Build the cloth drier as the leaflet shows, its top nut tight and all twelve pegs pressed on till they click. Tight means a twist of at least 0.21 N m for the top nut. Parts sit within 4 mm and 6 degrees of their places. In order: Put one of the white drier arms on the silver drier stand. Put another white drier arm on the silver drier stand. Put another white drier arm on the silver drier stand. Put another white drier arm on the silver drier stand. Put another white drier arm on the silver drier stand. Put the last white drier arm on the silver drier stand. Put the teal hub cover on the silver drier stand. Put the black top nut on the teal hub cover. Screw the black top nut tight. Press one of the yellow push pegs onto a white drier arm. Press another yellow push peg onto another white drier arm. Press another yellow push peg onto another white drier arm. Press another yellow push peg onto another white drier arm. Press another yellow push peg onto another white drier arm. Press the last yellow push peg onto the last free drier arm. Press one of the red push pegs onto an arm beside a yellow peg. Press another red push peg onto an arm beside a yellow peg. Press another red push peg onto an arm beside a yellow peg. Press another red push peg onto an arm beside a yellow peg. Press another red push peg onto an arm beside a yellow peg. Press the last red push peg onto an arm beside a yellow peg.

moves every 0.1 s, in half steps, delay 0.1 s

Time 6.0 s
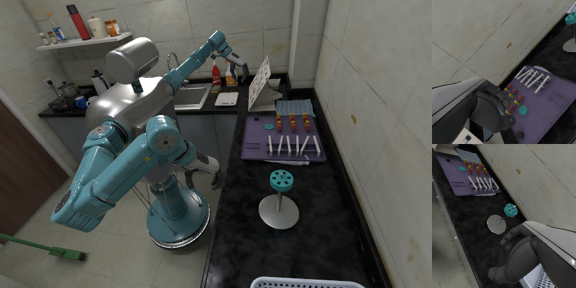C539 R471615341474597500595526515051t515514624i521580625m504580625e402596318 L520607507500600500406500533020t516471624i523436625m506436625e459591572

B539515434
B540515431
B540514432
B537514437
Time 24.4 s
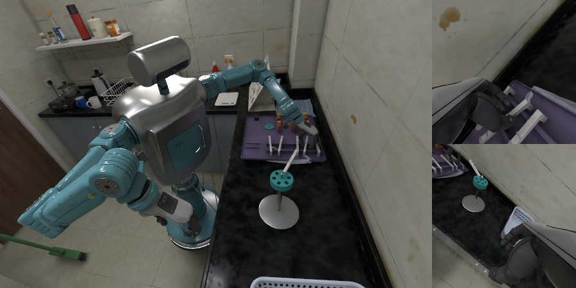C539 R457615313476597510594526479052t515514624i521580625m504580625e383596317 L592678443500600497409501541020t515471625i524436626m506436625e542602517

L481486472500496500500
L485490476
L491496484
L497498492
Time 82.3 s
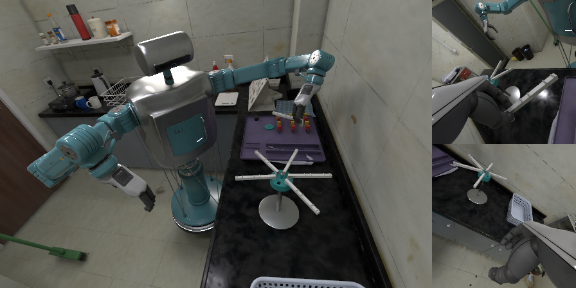C539 R426615335479597516585526455052t515514624i521580625m504580625e356596359 L567620419501600500562499578005t515464624i524444626m507442625e562594499

L455490421500438500500
L455498419499438502500
L455502419499438502500
L452502419499438502500e495476445
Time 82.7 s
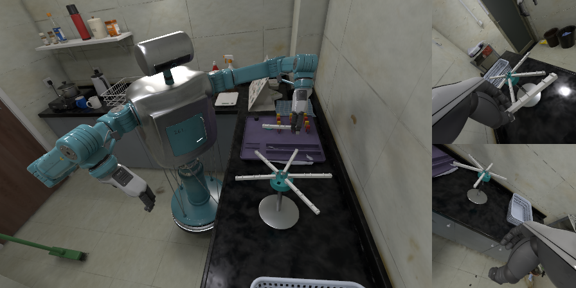C539 R426615335479597515585526455052t515514624i521580625m504580625e356596359 L558618402501600501521499598005t515464624i524444626m507443625e562592494

L452502419498438499500e490472431
L453502417498438499500e483468418
L453502415500438500500
L451500413500438500500
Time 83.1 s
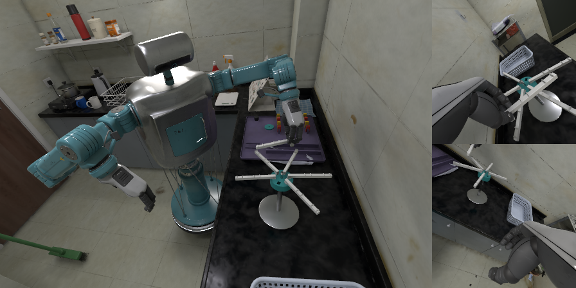C539 R426615335479597515585526455052t515514624i521580625m504580625e356597359 L547618384500600501476499597005t515464624i524444626m507443625e560586479

L449502412498440499500
L451504413498442499500
L455512421498448499500
L462522432501454498500
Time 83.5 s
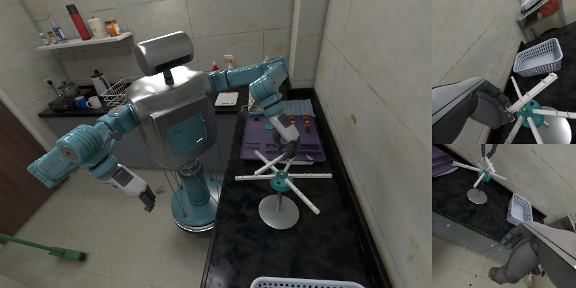C539 R426615335479597515585526455052t515514624i521580625m504580625e356597359 L536618366499600500437500578005t515464624i524444626m507443625e550581456

L471534449501462498500e442504432
L482540465498470499500e457508451
L489536481498482499500
L495530491
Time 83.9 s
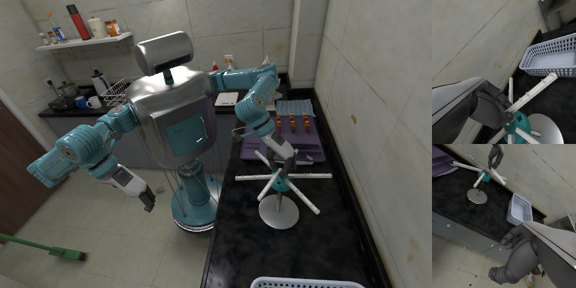C539 R426615335479597515585526455052t515514624i521580625m504580625e356596359 L531625356500600500419500559005t515464624i524444626m507443625e538581440

L500516497
L500506500
hold
hold
L502502501493496499500
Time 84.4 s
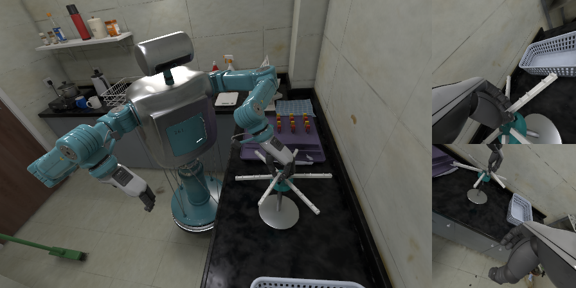C539 R426615335479597515586526455052t515514624i521580625m504580625e356597359 L531628355500600500419500558005t515464624i524444626m507443625e537583439

L503506502487492500500
L503508502490494503500
L502508501
L500510500500500500500
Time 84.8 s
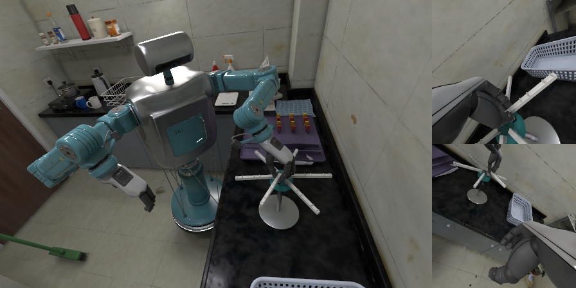C539 R426615335479597516586526455052t515514624i521580625m504580625e356597359 L531629355500600494417503555005t515464624i524444626m507443625e539584440

L500512500
L500512500
L500512500
hold
